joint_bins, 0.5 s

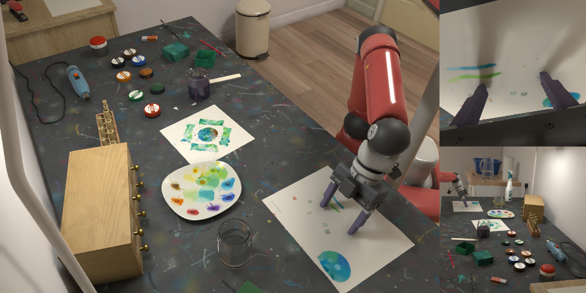R joints -52 12 39 88 -25 68 51, 163 509 776, 26 26 -93, -71 71 0, 79. Torso joints 195. Camera 301 1046 1503, 18 -69 -71, -97 -22 -3

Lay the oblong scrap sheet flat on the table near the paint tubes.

96 155 127 96 102 146 156 184 128
